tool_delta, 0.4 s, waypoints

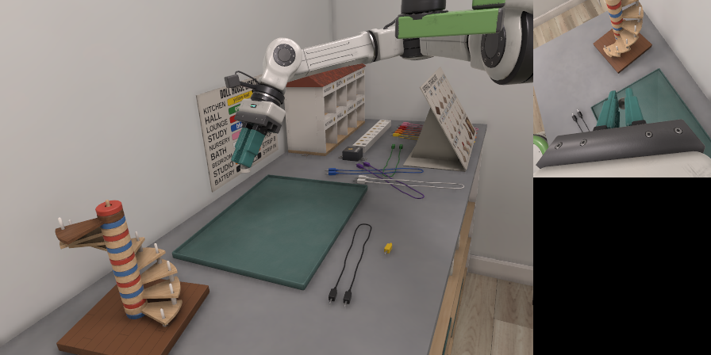R -75 266 762, -45 80 -40, -67 0 75, 15. Base. Camera 509, -4 38 92, 100 10 0

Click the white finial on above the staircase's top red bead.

R633506548500500498492 B500500500
